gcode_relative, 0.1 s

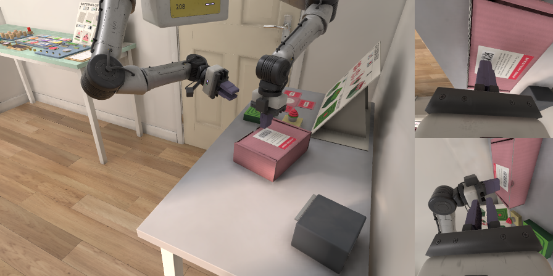R 394 -46 978, 93 26 -26, -25 -7 -97, 13. L 507 10 908, 0 0 -100, 96 28 0, 0. Base. Camera 1073 -552 1352, -72 44 -54, 52 85 0

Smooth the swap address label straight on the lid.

T1 G91 G1 X5.6 Y-8.8 Z2.9 A0.0 B0.0 C0.0 S53.3
T2 G91 G1 X-6.7 Y11.5 Z13.2 A-0.1 B-0.2 C0.0 S40.0
